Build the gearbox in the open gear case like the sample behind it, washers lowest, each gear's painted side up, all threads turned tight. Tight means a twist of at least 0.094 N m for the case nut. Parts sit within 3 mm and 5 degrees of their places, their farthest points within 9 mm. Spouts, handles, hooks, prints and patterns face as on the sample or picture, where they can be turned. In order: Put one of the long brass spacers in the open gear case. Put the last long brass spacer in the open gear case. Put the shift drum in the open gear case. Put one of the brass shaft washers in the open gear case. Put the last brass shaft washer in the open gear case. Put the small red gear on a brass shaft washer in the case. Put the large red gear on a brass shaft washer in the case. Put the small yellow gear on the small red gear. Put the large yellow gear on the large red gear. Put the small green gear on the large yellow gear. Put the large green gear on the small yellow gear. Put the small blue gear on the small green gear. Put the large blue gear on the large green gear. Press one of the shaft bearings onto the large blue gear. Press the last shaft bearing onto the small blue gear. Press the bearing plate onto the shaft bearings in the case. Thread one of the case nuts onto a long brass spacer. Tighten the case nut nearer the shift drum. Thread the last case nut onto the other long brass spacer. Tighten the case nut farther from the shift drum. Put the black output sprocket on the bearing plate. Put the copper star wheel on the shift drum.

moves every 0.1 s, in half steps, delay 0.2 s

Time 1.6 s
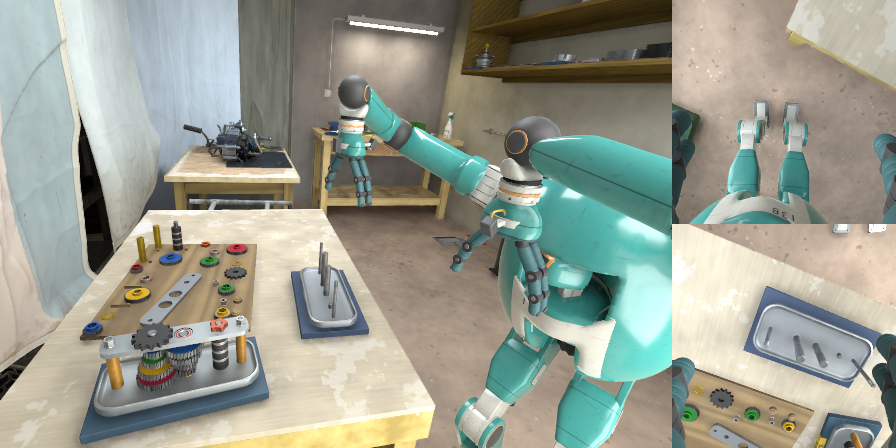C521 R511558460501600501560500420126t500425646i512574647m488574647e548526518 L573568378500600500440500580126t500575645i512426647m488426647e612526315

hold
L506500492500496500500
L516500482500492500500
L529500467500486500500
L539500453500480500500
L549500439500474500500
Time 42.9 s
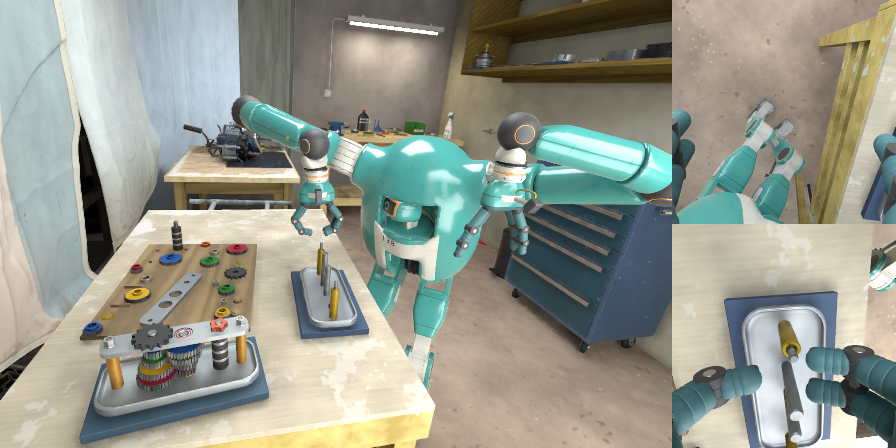C521 R492587461509600502598491520027t500477629i512522630m488521630e437519516 L586568414500600500404500471126t500575645i512426647m488426647e659527409

R397510530500500504500
R393510530
R393510530500500504500
R395510532500502504500
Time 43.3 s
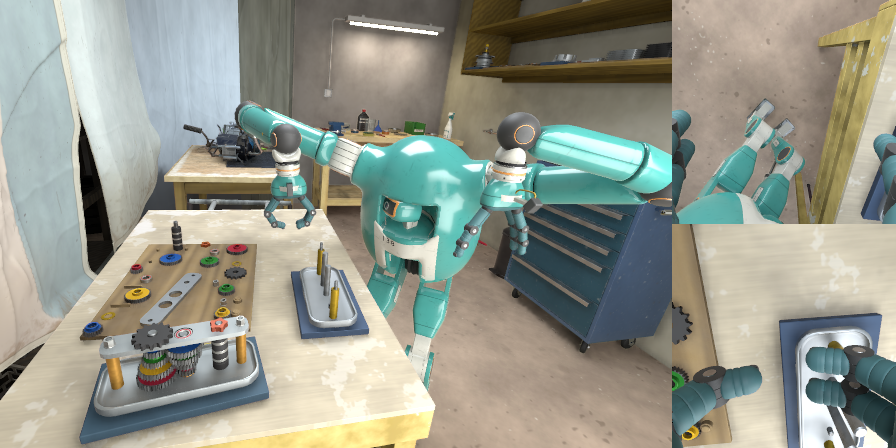C521 R471588468507600501598492520027t500477629i512522630m488521630e435524535 L586568414500600500404500471126t500575645i512426647m488426647e659527409

R395510530
R393510530500500504500
R393510530
R395508532500500504500
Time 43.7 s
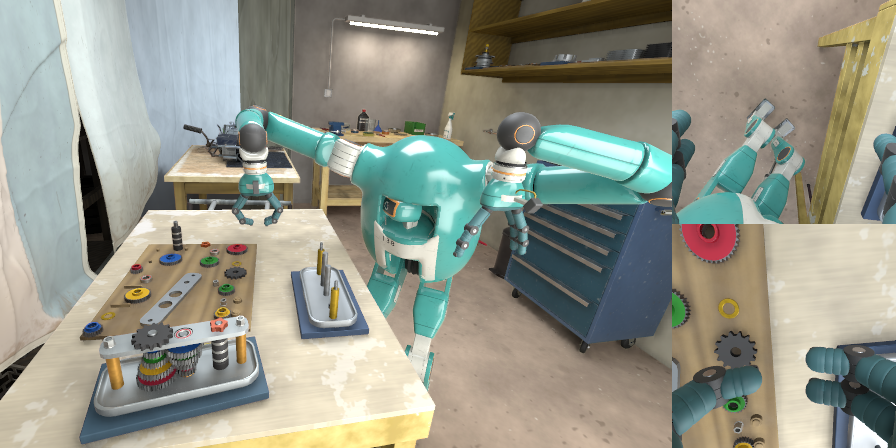C521 R448590474506600501598494519027t500477629i512522630m488521630e437527548 L586568414500600500404500471126t500575645i512426647m488426647e659527409

R395508530
R395510530500502504500
R393510530500502504500e500510510
R395510530500500504500
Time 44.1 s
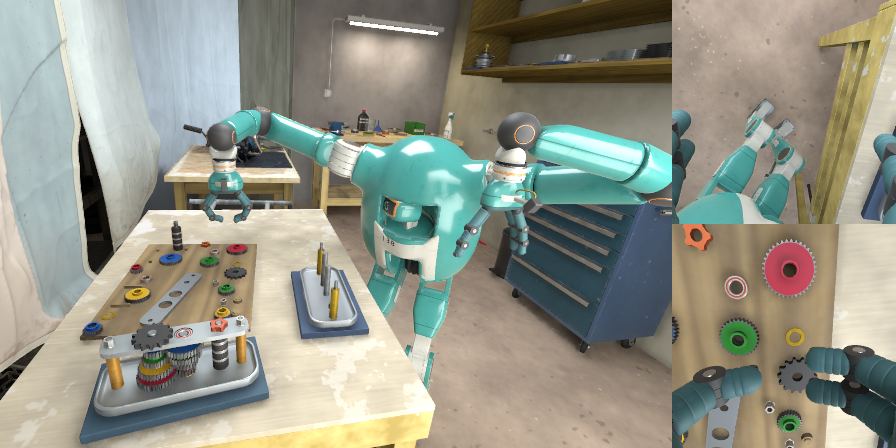C521 R425592481504600501598496519027t500477629i512522630m488521630e439528554 L586568414500600500404500471126t500575645i512426647m488426647e659527409

R395508530498500506500
R395510532
R405508526500500504500
R419508522
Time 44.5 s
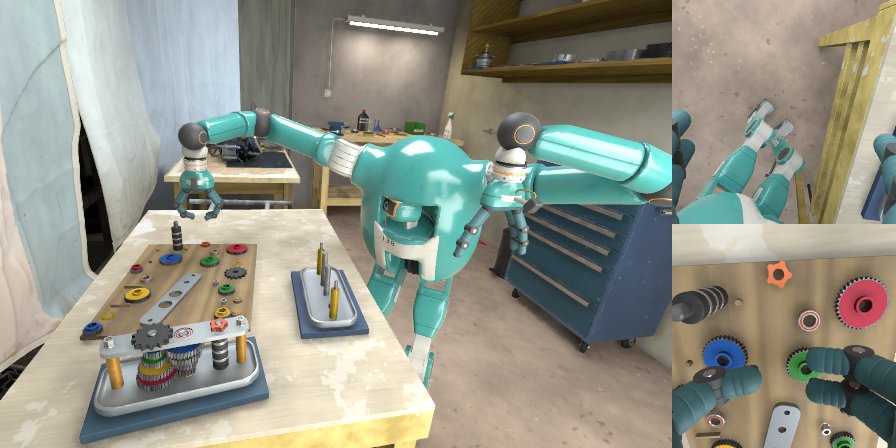C521 R400594489502600500598498518027t500477629i512522630m488521630e438529553 L586568414500600500404500471126t500575645i512426647m488426647e659527409

R438506519
R456504513
R476502505
R492502502500500502500
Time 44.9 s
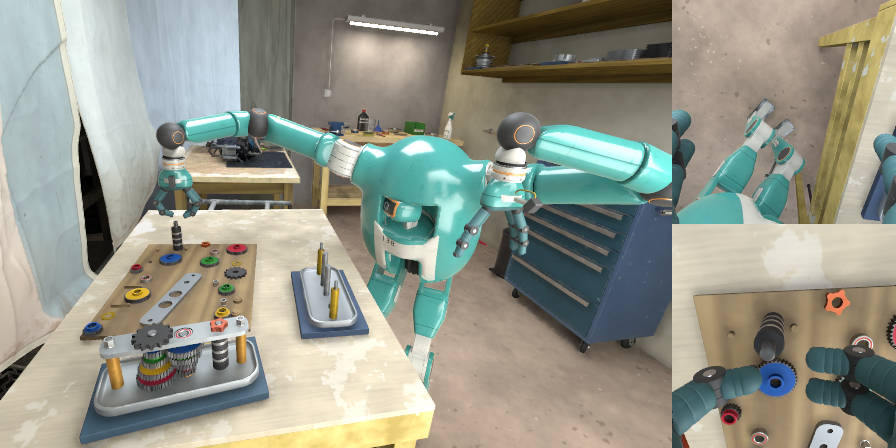C521 R389595493501600500598499519027t500477629i512522630m488521630e437529549 L586568414500600500404500471126t500575645i512426647m488426647e659527409

hold
hold
R500512498
R500526496
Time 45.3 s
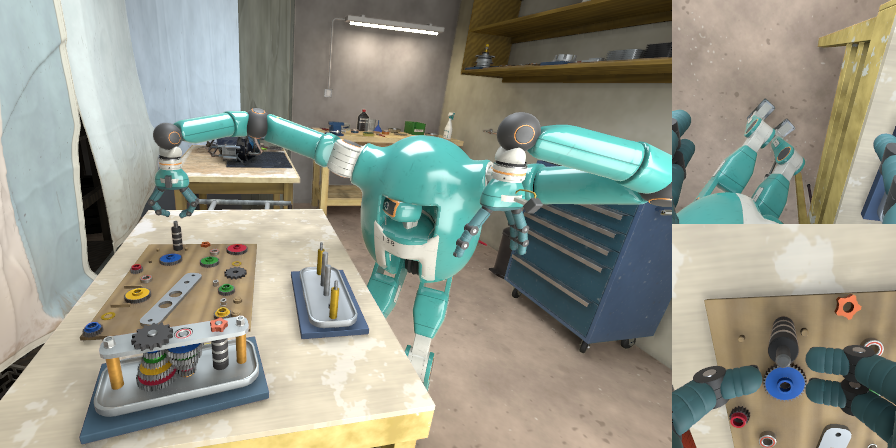C521 R388595493500600500598500519027t500477629i512522630m488521630e437529549 L586568414500600500404500471126t500575645i512426647m488426647e659527409

R500536498
R500538498
R502532500
R502522500
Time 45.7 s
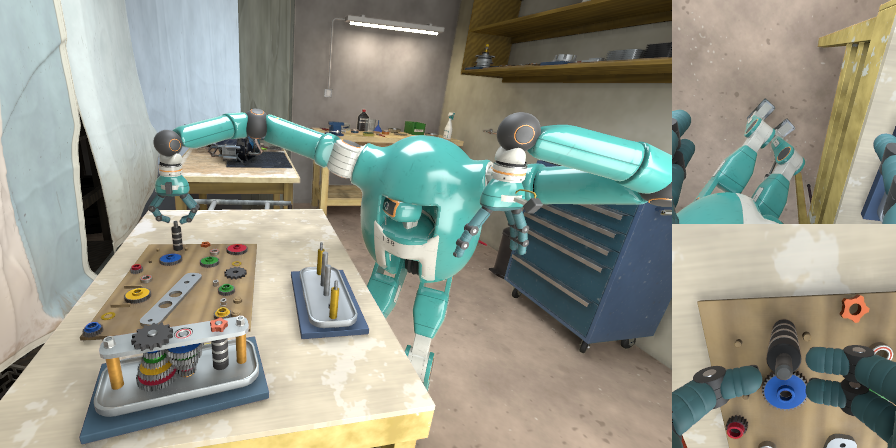C521 R387602492500600500598500518027t500477629i512522630m488521630e436530547 L586568414500600500404500471126t500575645i512426647m488426647e659527409

R500510500
hold
hold
hold
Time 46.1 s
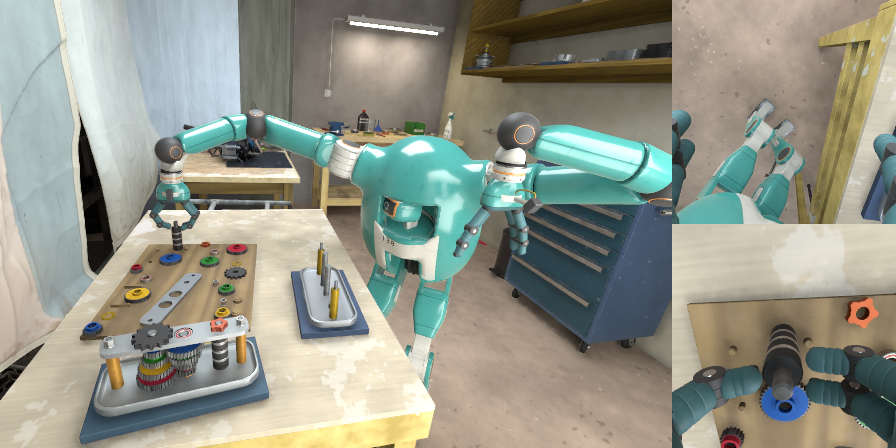C521 R388605492500600500598500519027t500477629i512522630m488521630e436530547 L586568414500600500404500471126t500575645i512426647m488426647e659527409

Rt500506500i500495500m500495500
hold
Ri500495500
Rt500497500i500495500m500495500
Rt500500499i500498499m500498499
Rt500506496i500495497m500496497
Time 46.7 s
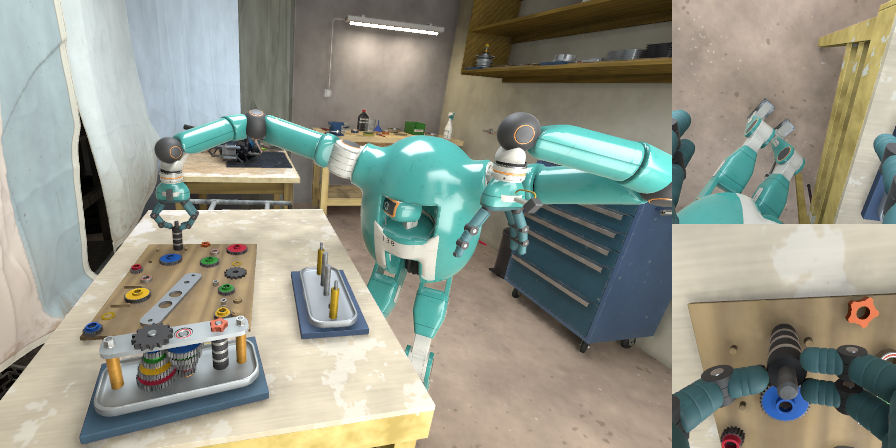C521 R388605492500600500598500519019t500481630i512518631m488518631e436530547 L586568414500600500404500471126t500575645i512426647m488426647e659527409

Rt500512494i500493496m500493496
Rt500512494i500492496m500492496
R500494500t500513493i500490495m500490495
R502482498
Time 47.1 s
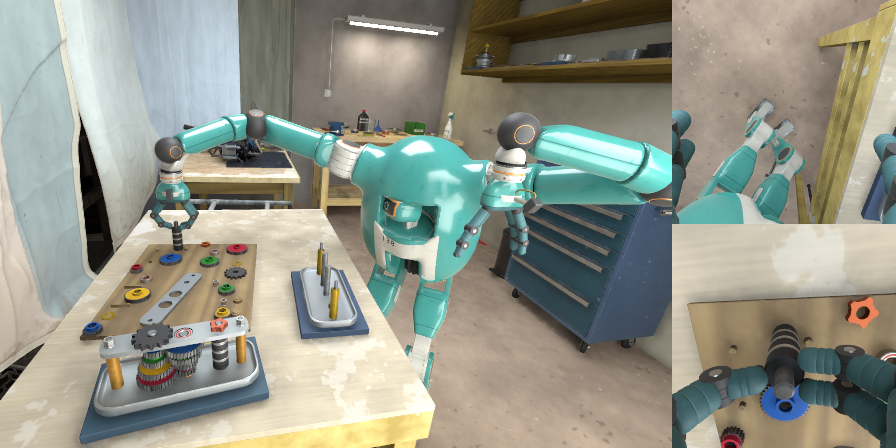C521 R388605492500600500598500519018t500481629i512517631m488517630e436530547 L586568414500600500404500471126t500575645i512426647m488426647e659527409

R512466492t500513493i500489495
R528454483
R551456469
R575470456
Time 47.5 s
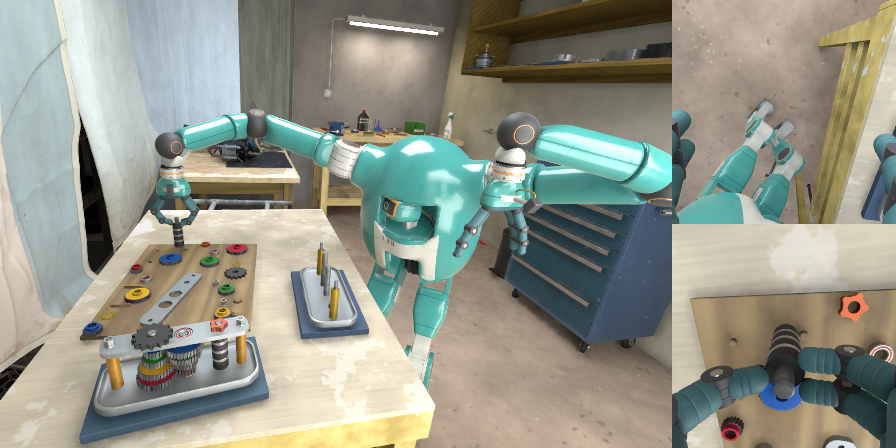C521 R390599491500600500598500519018t500481629i512517631m488517631e436529549 L586568414500600500404500471126t500575645i512426647m488426647e659527409

R589486448
R595496444
R597498442
R599498442
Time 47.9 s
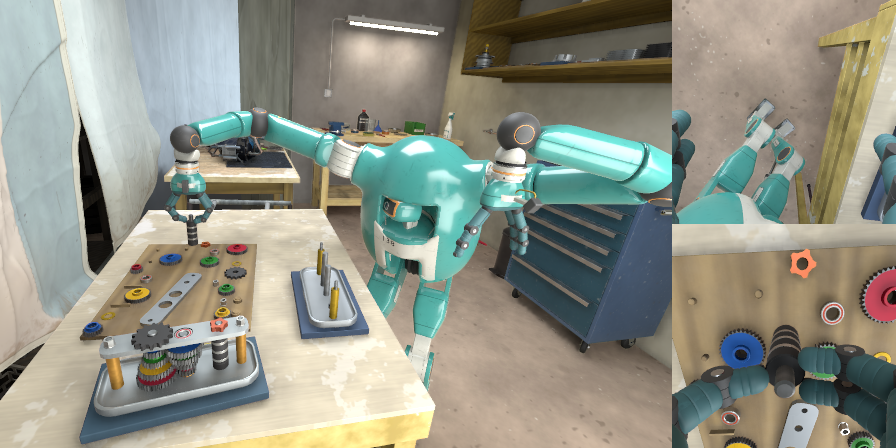C521 R408595480500600500598500519018t500482629i512517631m488517631e437528549 L586568414500600500404500471126t500575645i512426647m488426647e659527409

R597498444
R595500442e493492454
R595500442e495484448
R595498442
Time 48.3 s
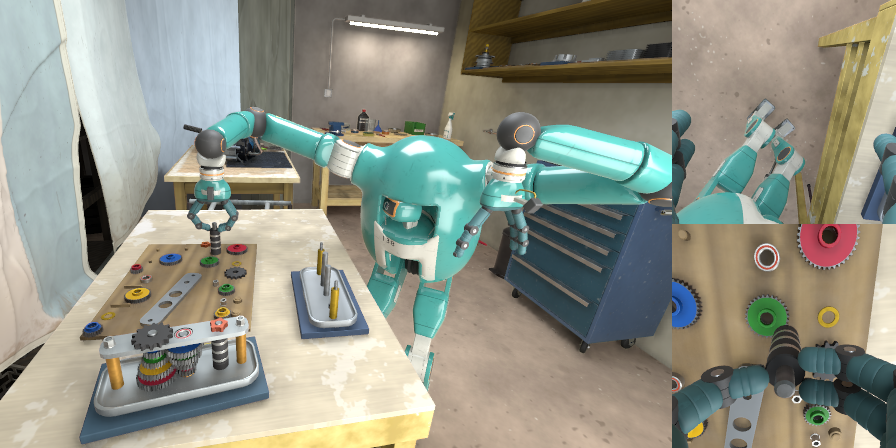C521 R429595467500600500598500519018t500482629i512517631m488517631e435527541 L586568414500600500404500471126t500575645i512426647m488426647e659527409

R597498444
R597498444
R597498442500498500500
R597498442
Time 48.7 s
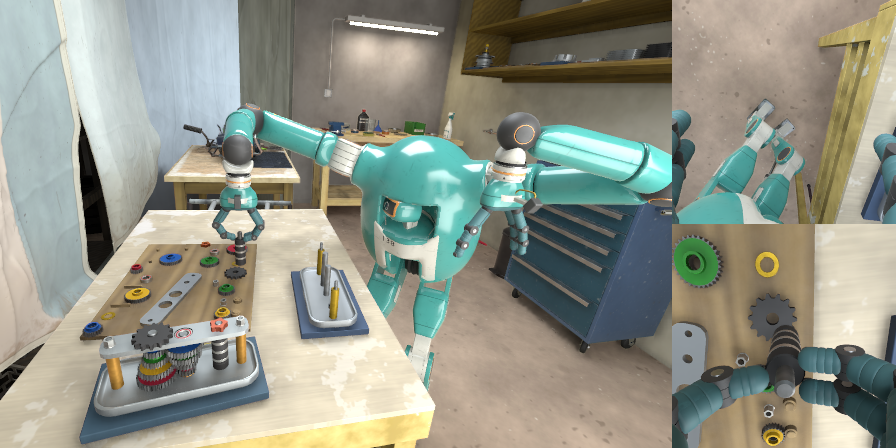C521 R449595455500600500598500519018t500482629i512517631m488517631e434524527 L586568414500600500404500471126t500575645i512426647m488426647e659527409

R597498442e516484412
R595498442498500498500e522484412
R595498442e528486411
R595498442e536488407
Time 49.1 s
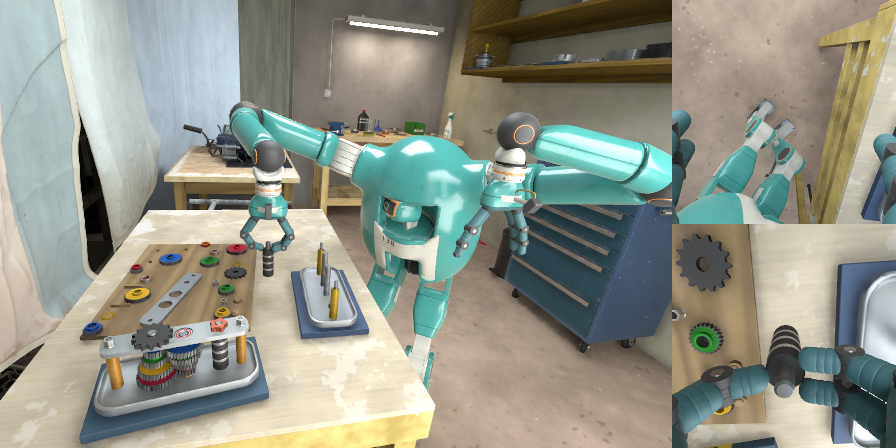C521 R470595442499600500598500519018t500482629i512517631m488517631e438522508 L586568414500600500404500471126t500575645i512426647m488426647e659527409

R595498444e542490409
R597498444e550496407
R591500448e552496417
R579500452e552498427
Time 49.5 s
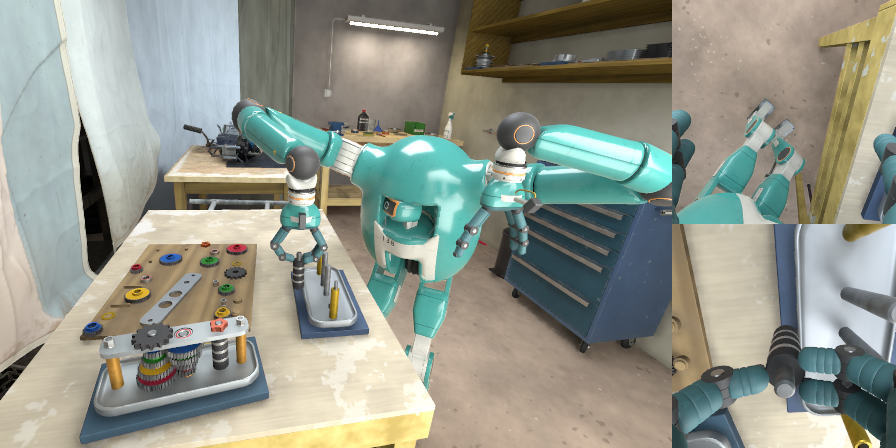C521 R490595430500600500598500519018t500482629i512517631m488517631e446520488 L586569414500600500404500471126t500575645i512426647m488426647e659527409

R561502461500498500500e541500447
R545506475e531502463
R526506487
R510500494
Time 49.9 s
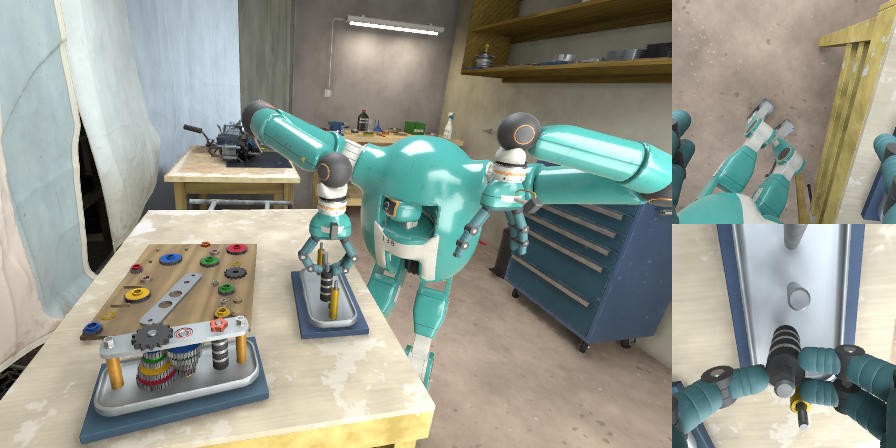C521 R504596422499600501598500520018t500482629i512517631m488517631e456520475 L586569414500600500404500471126t500575645i512426647m488426647e659527409

hold
hold
R500500500i500488493m500489495
R500500500502500500500
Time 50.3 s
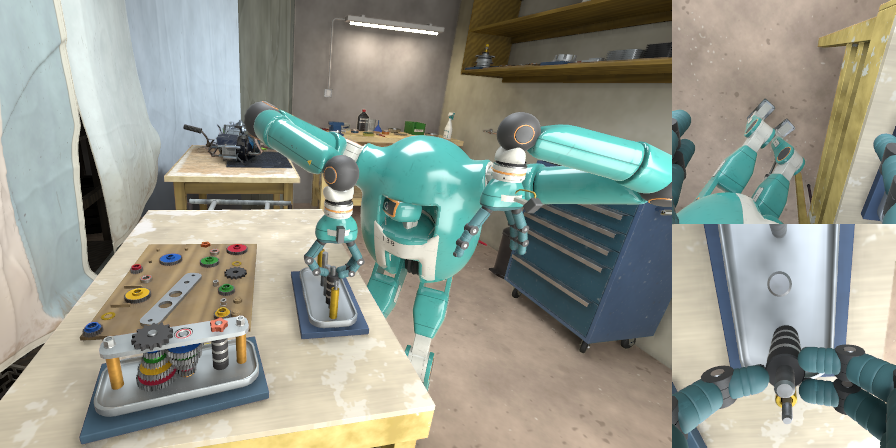C521 R506596421500600500598500520018t500482629i512517631m488517631e457520474 L586568414500600500404500471126t500575645i512426647m488426647e659527409

R500502500
R500502500502500502500
R500504500502500502500
R500506500
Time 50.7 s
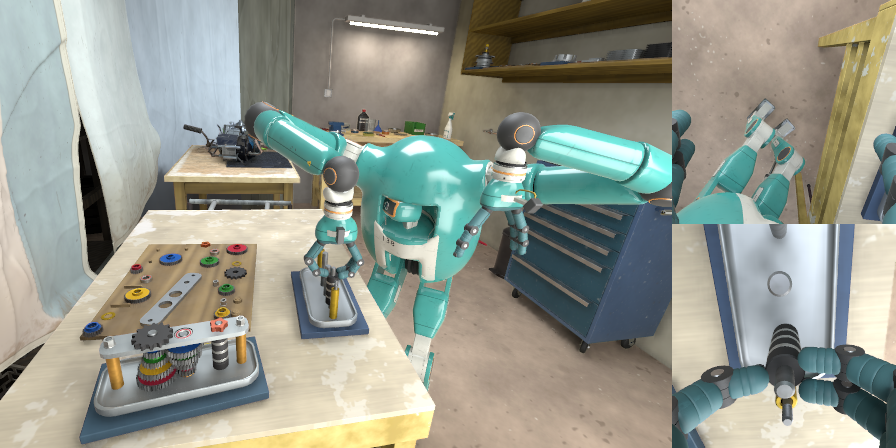C521 R506597421499600501598501520018t500482630i512517631m488517631e457520473 L586568414500600500404500471126t500575645i512426647m488426647e659527409

R498510500
R498510500
R500510502
R500510502
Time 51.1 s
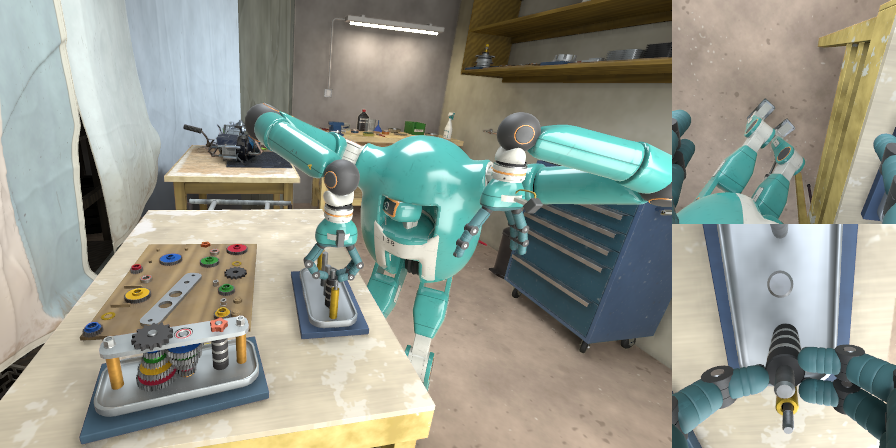C521 R505599421499600502598501520018t500482630i512517631m488517631e457521473 L586568414500600500404500471126t500575645i512426647m488426647e659527409

R500508500
hold
hold
R500504500t500509495i500491495m500492496
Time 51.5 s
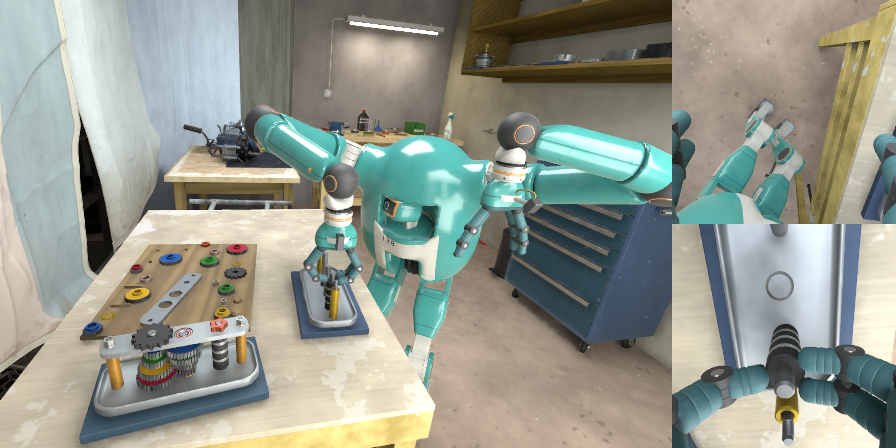C521 R506600421499600502598501520018t500481629i512517631m488517631e457522473 L586568414500600500404500471126t500575645i512426647m488426647e659527409

Rt500503499i500497499m500497499
Rt500499500i500501500m500501500
Rt500498500i500502500m500502500
Rt500496500i500504500m500504500
Rt500496500i500504500m500504500
hold
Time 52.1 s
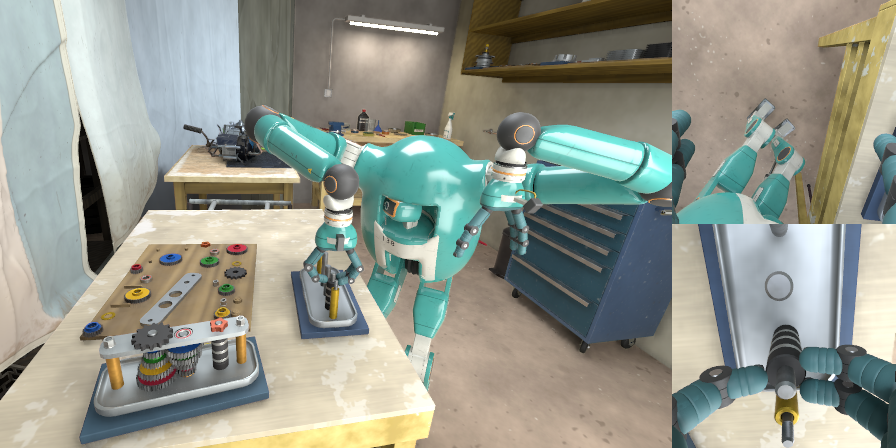C521 R506601421499600502598501520022t500479629i512519631m488519631e457522472 L586569414500600500404500471126t500575645i512426647m488426647e659527409

R500498500
R500496500
R500478500
R498458502
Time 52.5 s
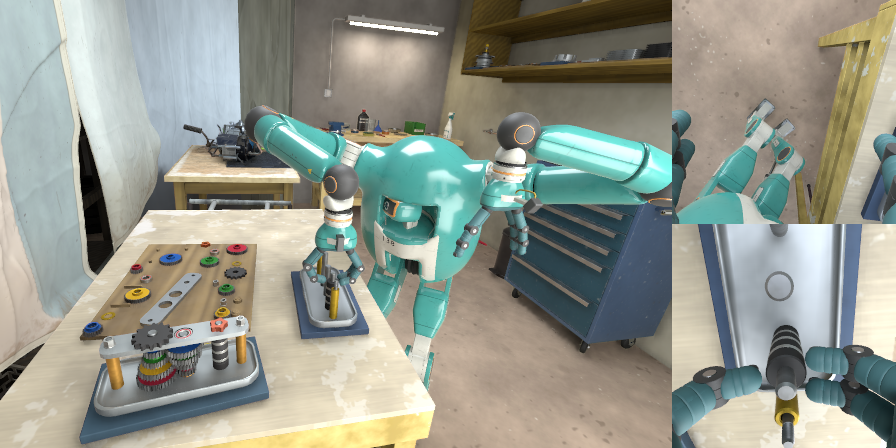C521 R506601421499600502598501520027t500477629i512522631m488521631e457522472 L586568414500600500404500471126t500575645i512426647m488426647e659527409

R494444504e500470516
R488444510502498500500
R472464521500494500500
R453494535500492500500
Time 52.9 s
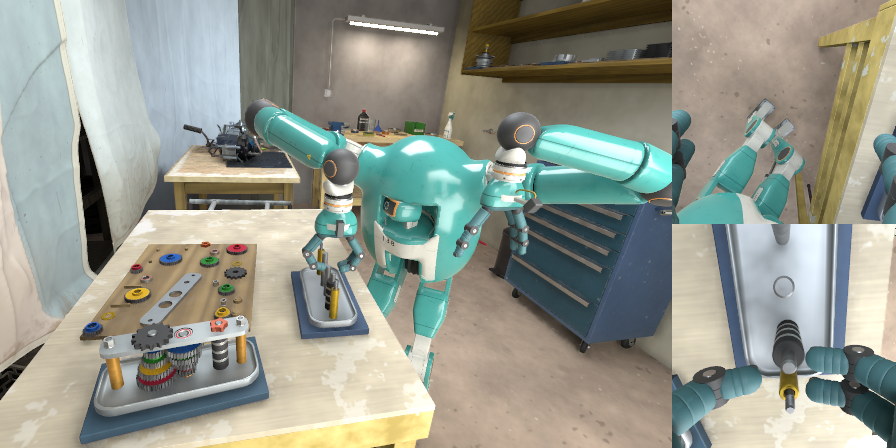C521 R504590422499600502598501521027t500477629i512522631m488522631e456517476 L586568414500600500404500471126t500575645i512426647m488426647e659526409

R437518551500488500500
R427530558500486500500e446514571
R421536562500486500500e446516581
R419538564500486500500e450520585
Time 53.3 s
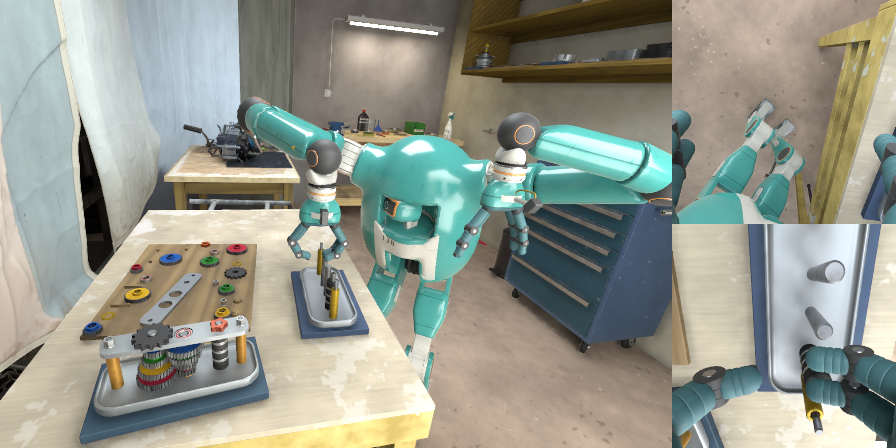C521 R492592432499600502596501529027t500477629i512522631m488522631e447519488 L586569414500600500404500471126t500575645i512426647m488426647e659527409

R417540564500486500500e456520589
R417540564500486500500
R419538564500486500500
R419538564500484500500
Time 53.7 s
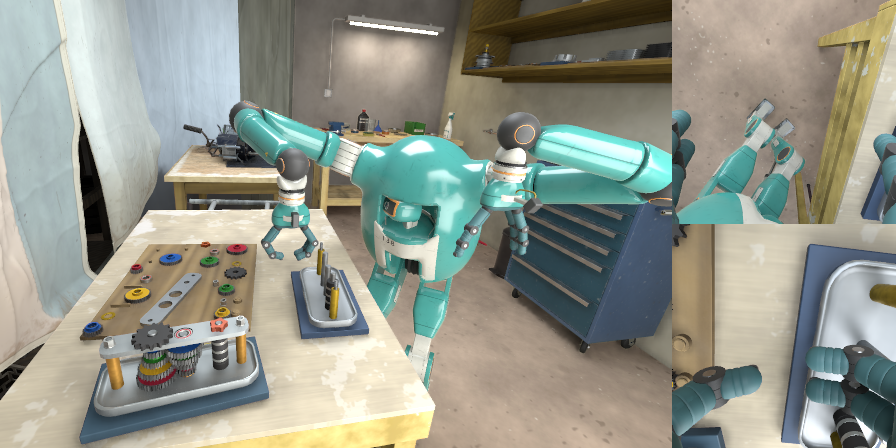C521 R474600446499600501592500538027t500477629i512522631m488522631e437523507 L586569414500600500404500471126t500575645i512426647m488426647e659527409

R417538564500484500500
R417538562500486500500
R419538564500486500500
R421538562500486500500
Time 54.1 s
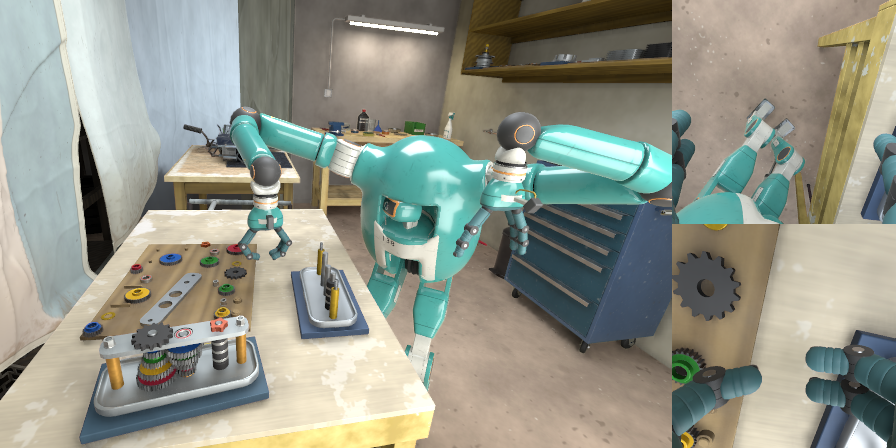C521 R457608459500600501587500549027t500477629i512522631m488522631e433528527 L586568414500600500404500471126t500575645i512426647m488426647e659527409

R427534556500486500500
R437528547500488500500
R453522535500492500500
R469514525500496500500
